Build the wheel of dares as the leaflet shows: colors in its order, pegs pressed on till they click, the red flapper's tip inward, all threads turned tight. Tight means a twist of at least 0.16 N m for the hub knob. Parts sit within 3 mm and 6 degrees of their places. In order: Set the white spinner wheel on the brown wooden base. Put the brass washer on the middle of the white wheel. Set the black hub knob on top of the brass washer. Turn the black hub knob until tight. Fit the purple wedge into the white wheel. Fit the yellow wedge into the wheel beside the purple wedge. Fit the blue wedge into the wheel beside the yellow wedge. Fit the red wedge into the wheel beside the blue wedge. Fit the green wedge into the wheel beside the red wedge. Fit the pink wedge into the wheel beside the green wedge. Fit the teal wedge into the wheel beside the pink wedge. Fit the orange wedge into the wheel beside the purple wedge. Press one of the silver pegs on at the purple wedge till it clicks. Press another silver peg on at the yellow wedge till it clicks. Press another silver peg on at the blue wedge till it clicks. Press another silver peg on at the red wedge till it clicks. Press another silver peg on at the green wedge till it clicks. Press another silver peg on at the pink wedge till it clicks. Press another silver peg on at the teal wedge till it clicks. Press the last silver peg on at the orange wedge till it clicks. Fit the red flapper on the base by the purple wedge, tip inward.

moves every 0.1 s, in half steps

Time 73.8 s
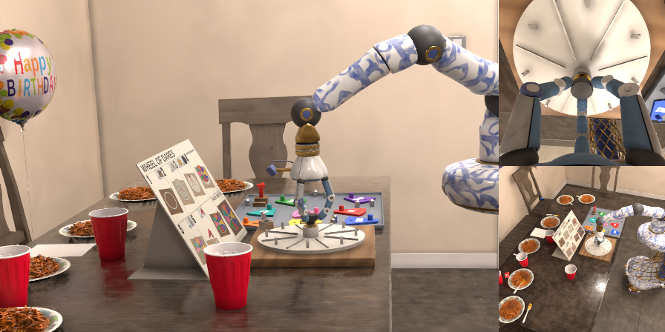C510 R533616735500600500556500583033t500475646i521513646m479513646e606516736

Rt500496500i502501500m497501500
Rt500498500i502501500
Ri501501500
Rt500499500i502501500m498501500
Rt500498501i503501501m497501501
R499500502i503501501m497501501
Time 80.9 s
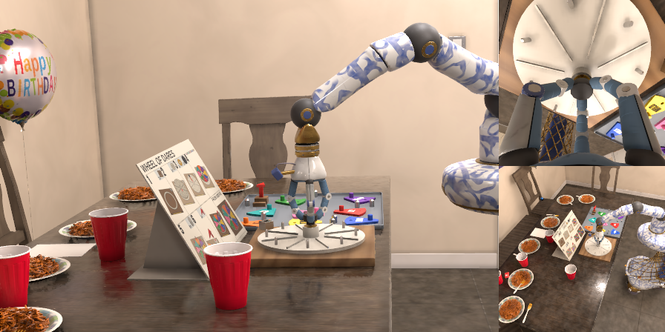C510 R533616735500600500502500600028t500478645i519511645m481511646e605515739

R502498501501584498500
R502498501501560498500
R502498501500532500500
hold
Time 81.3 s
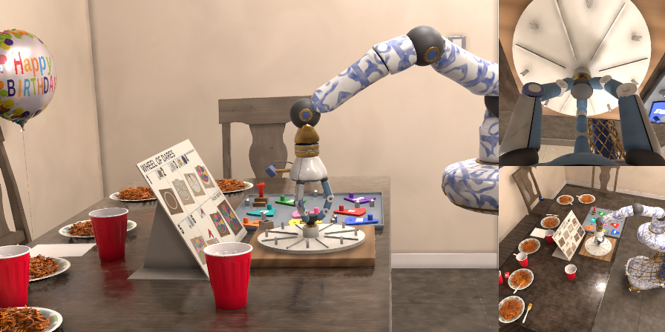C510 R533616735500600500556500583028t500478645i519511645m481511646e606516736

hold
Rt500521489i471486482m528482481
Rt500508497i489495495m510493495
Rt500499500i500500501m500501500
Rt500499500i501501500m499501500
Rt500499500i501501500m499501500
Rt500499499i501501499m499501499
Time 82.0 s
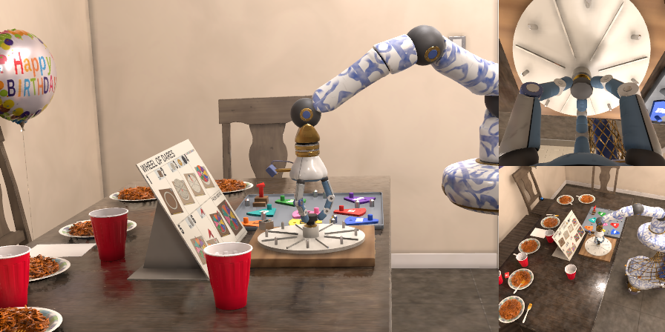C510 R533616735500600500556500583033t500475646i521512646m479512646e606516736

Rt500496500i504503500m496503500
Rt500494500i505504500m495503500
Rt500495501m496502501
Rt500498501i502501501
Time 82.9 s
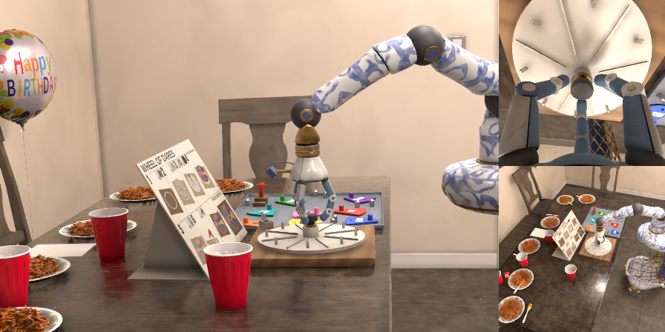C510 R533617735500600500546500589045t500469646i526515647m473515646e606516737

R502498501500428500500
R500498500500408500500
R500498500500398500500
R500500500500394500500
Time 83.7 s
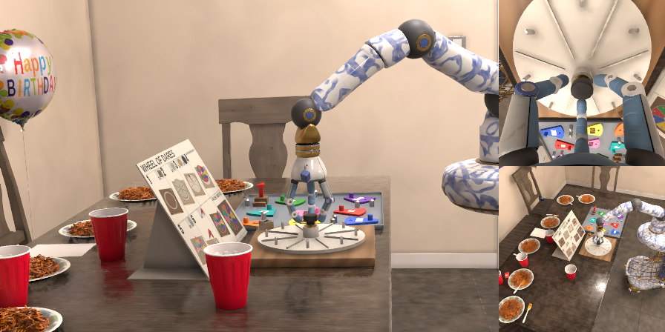C510 R533616735500600501417499556045t500469646i526515647m473515646e602512747

R500500500500396500500
R500500500499396497500
R500498500499396497500e491500520
R500498500500396500500
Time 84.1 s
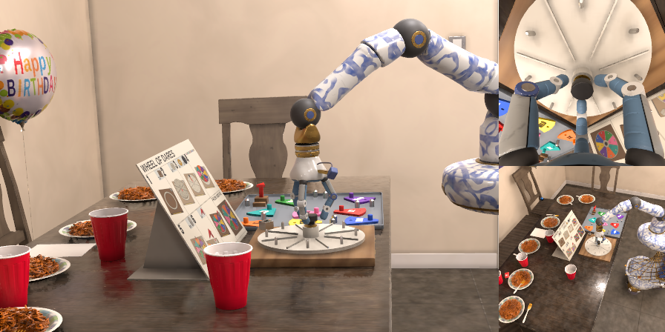C510 R533616735501600500400501491045t500469646i526515647m473515646e600512752

R500500500499394502500
R500500500498394499500
R501498503500396500500
R500500500500396500500
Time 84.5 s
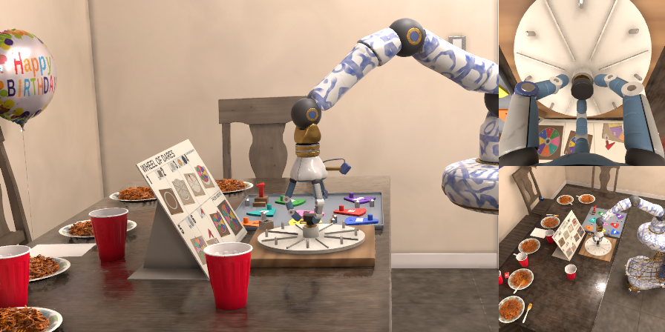C510 R533616735500600501444500417045t500469646i526515647m473515646e599511757

R500500500500396500500
R500500500500396500500
R500498500498396499500
R500498500498396499500
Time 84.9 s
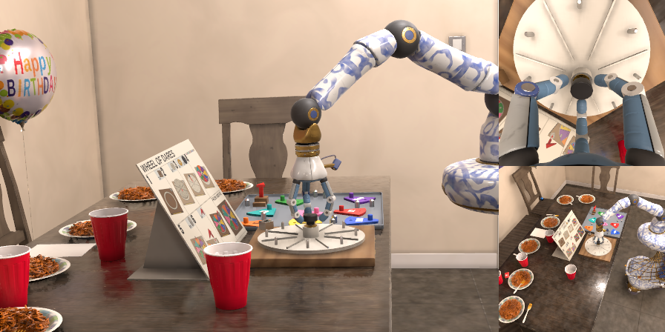C510 R533616735500600500517500402045t500469646i526515647m473515646e597512763

R500500500500396500500
R502500501500396500500
R502500501500394500500
R500500500500398500500
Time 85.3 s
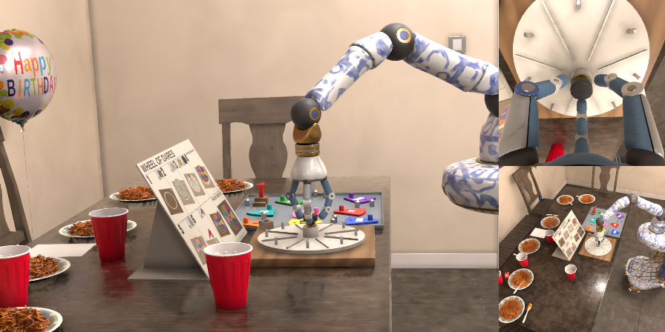C510 R533616735500600501581500442045t500469646i526515647m473515646e595514768

R500500500500416500500
R500500500500440500500
R500498500500468500500
hold
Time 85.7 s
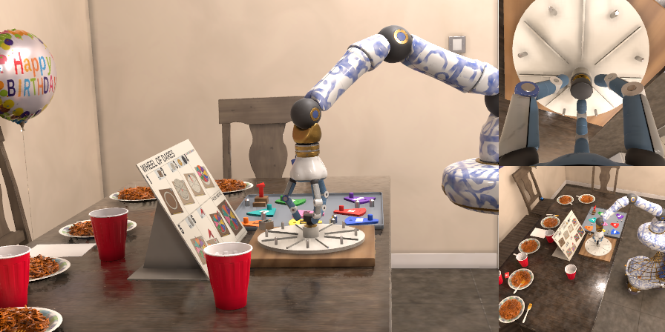C510 R533616735501600501597500476045t500469646i526515647m473515646e594515771

hold
hold
Rt500505500i495497500m505498500
Rt500511500i490494500m510495500
Rt500511500i495497500m510495500
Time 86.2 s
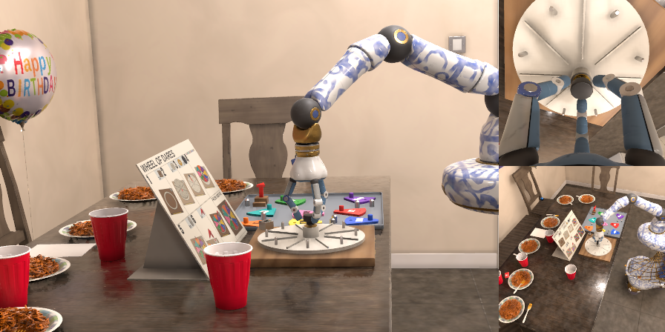C510 R533616735501600501597500476036t500474646i522513647m477513647e594515771

Rt500505500i495497500m504497500
Rt500505498i491495496m507495497
Rt500517491i476487486m521487487
Rt500527485i467481476m532481477
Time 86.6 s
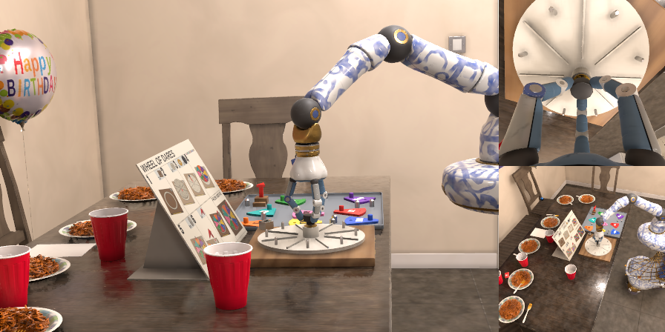C510 R533616735501600501597500475029t500477646i519511646m480511646e594515771

R500500500t500526486m531482478
R500500500500510500500t500527485i466481475m533481476
R500498500500532500500t500527484i466480474m534480474
R502498501500558500500i465480474
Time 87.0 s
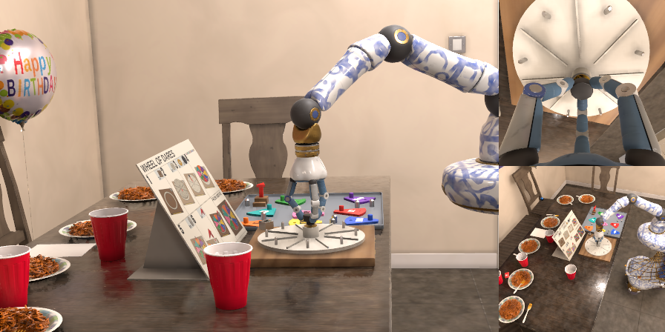C510 R533617735501600501592500460028t500478646i519510646m481512646e594515771

R502500501500584500500t500528484i464480473
R502498501500600500500t500528483i464480472m534479473
R500498500500604500500m535479473
R500498500500606500500
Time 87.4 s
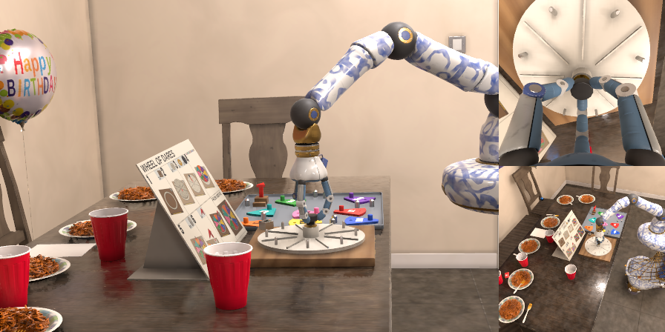C510 R533617735501600500542500409028t500478646i519510646m481512646e596513766

R500498500502606501500
R500498500502606501500t500529483i463480471m535478472
R500498500500604500500
R500498500500604500500
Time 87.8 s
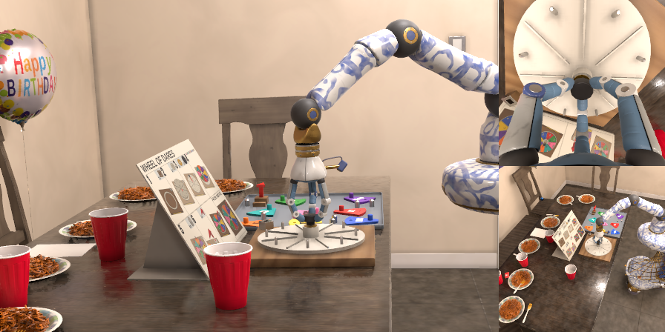C510 R533617735500600500466500406027t500479645i519511646m481512646e597512761

R500498500500604500500
R500498500502604501500
R500498500503606499500
R500498500501606498500
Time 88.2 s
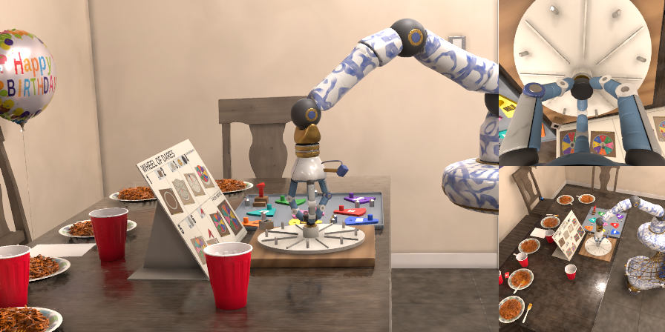C510 R533617735501600501410501457027t500478646i519511646m481512646e599511755

R502498501500604500500e512500468
R502498501502604501500
R502500501502604501500
R502500501500606500500
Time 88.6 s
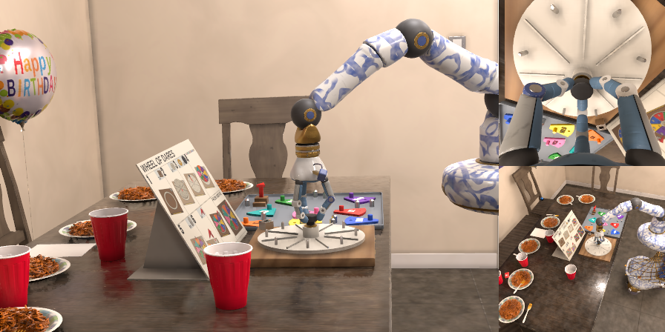C510 R533617735500600500405500532027t500479645i519511646m481512646e602512749

R502498501500604500500
R502498501501606498500
R502500501501604498500
R502500501501604498500
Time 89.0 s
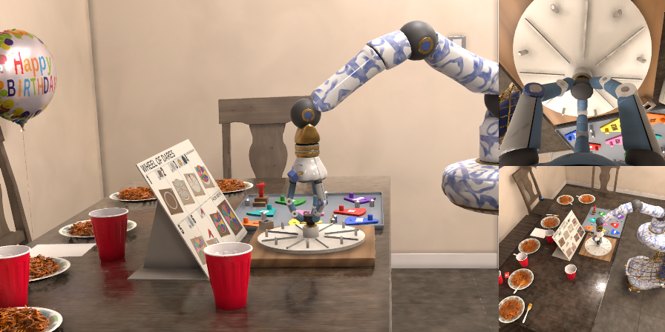C510 R533617735500600500455500590027t500479646i519511646m481512646e603513744

R502498501500606500500
R502500501502606501500
R502500501501604498500
R502500501501594498500
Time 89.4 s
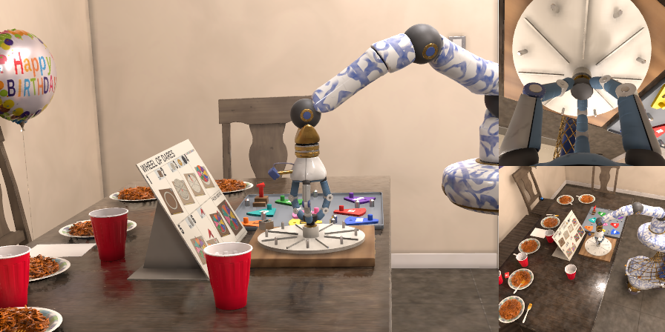C510 R533617735501600500530500595027t500478646i519510646m481512646e605515739

R502498501500574500500
R502498501500546500500
R502500501500520500500i462481471m535477471
hold
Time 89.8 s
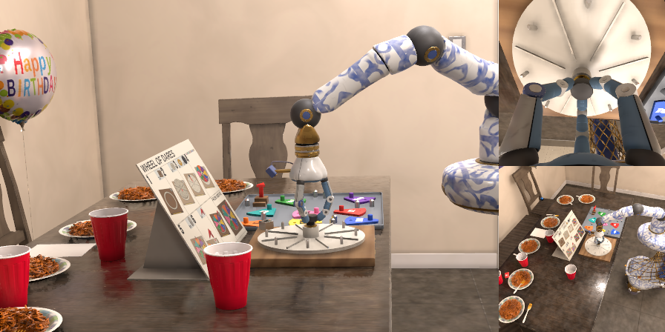C510 R533617735500600500556500583027t500478646i519511646m481511646e606516737

hold
Rt500522488i470484480m529482480
Rt500508497i489494495m511493495
Rt500499500i500500501m500501500
Rt500499500i501501500m499501500
Rt500499500i501501500m499501500
R502500501t500499499i501501499m499501499
Rt500495500i505503500m495503500
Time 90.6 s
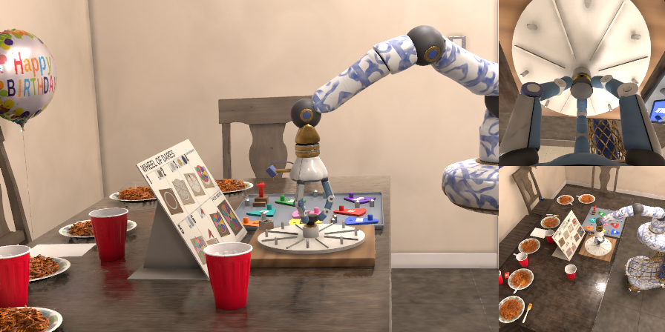C510 R533616735500600500556500583033t500475646i522512647m479513646e606516736

Rt500493500i506504500
hold
Rt500498500m498501500
hold
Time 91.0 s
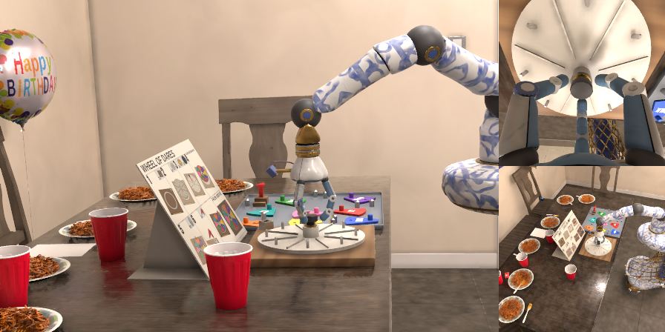C510 R533616735500600500556500583046t500469646i527516647m474516646e606516736

R500500500m499500500
R500502500500496500500i499500500
R500500500500478500500
R500500500500456500500t500500501
R500500500500428500500
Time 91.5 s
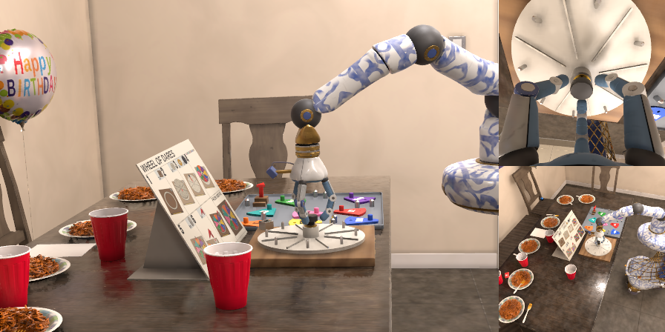C510 R533617735500600500542499591046t500469646i527516647m473515646e605516738

R500498500500406500500
R500498500498398499500
R500498500498396499500
R500500500500396500500e493492519
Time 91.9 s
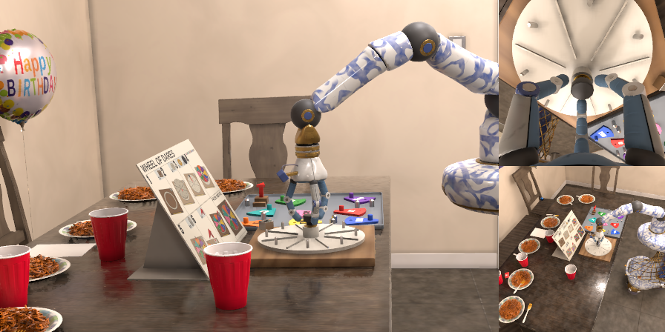C510 R533617735501600500471500596046t500469647i527516647m473515646e604514743

R500498500500394500500
R500498500498394499500
R499500502498396499500
R500500500498396499500
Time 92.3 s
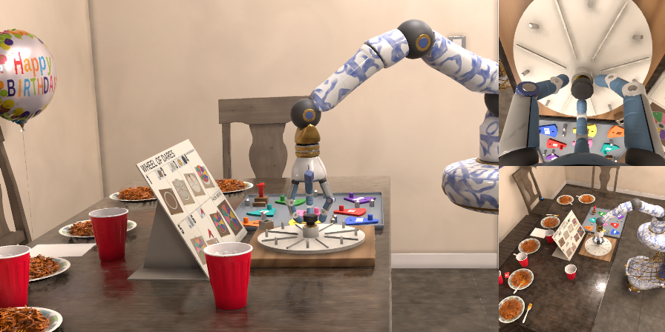C510 R533617735500600501412500547046t500469647i527516647m473515646e602512748

R500500500500396500500
R500498500500396500500
R500498500498394499500
R500498500498396499500
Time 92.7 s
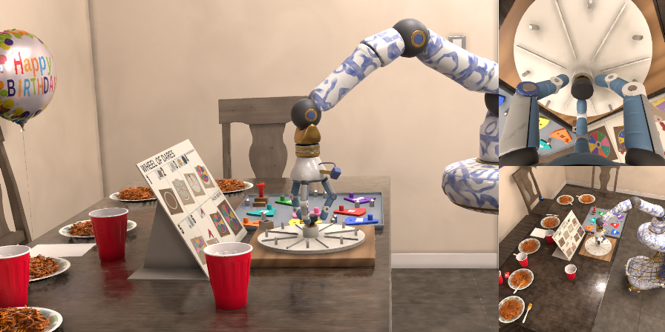C510 R533617735500600501402501481046t500469647i527516647m473515646e600512753

R499500502500396500500
R500500500500396500500
R500500500498396499500
R500498500498396499500
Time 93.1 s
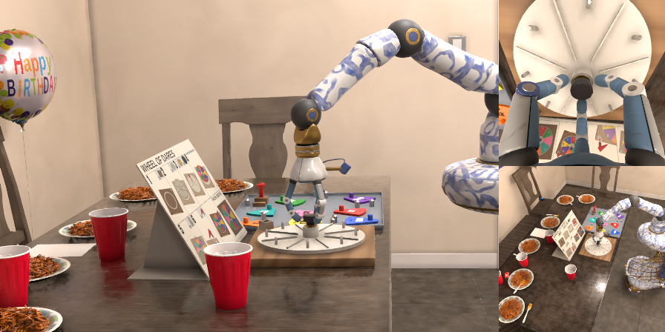C510 R533617735501600501452501412046t500469647i527516647m473515646e598512759

R500498500500396500500
R502500501500396500500
R502500501500396500500
R500500500498396499500
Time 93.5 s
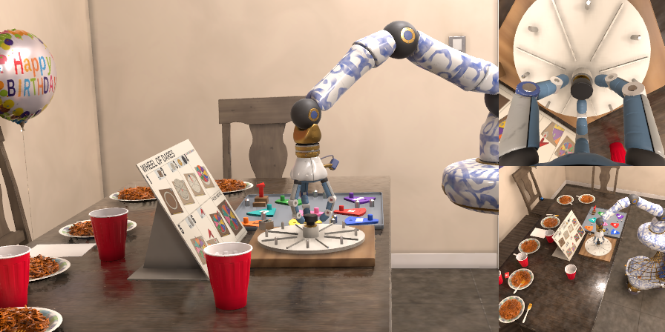C510 R533617735500600501527501404046t500469647i527516647m473515646e596513765

R500500500498394499500e493506519
R500500500500394500500
R500498500499398502500
R500498500500418500500
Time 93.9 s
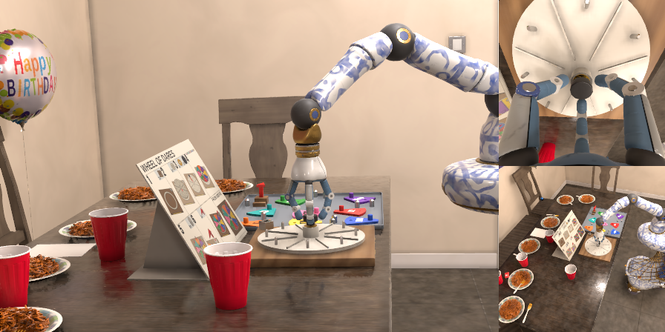C510 R533617735500600501587500450046t500469647i527516647m473515646e595514769

R501500503500440500500
R500500500500468500500
R500500500
hold
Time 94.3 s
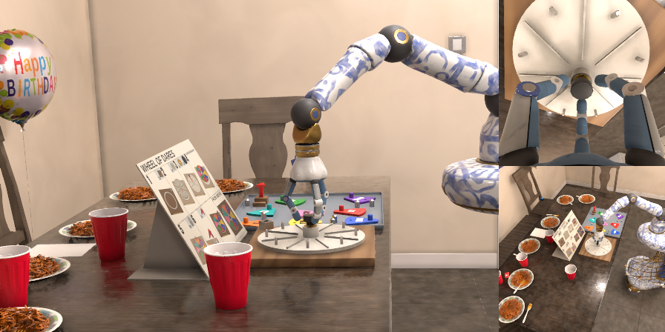C510 R533617735500600501597500476046t500469647i527516647m473515646e594515771

Rt500504500i498498500m502499500
Rt500509500i493495500m507496500
Rt500507500i495497500m505497500
Rt500509497i488493496m511494496
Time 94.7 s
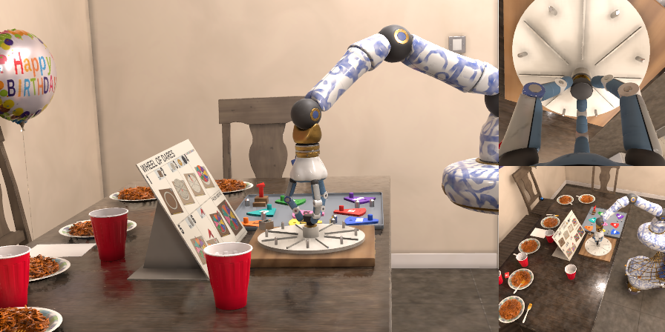C510 R533617735500600501597500475033t500476647i521512647m478512646e594515771

Rt500519491i476486487m523487487
Rt500529483i466480475m534480475
R500498500500502500500t500530482i465480473m535479473
R500498500500522500500
